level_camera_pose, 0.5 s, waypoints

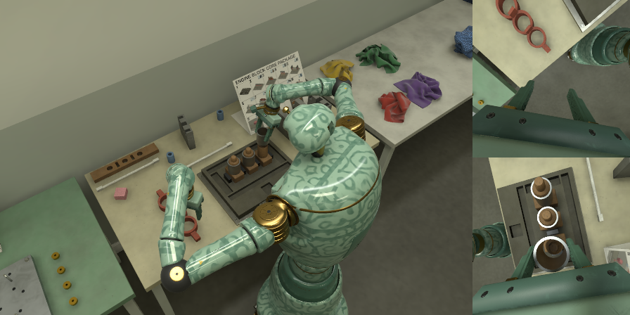R 65 1196 1162, -28 94 -19, -56 0 83, 58. L -212 1115 708, -1 100 0, 95 1 -32, 66. Base. Camera 2221, -3 76 65, 100 4 0
R516799541472594481444500583058 L447779427499600500595501468066 B500500500

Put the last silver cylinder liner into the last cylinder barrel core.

R516807541472594481444500583046
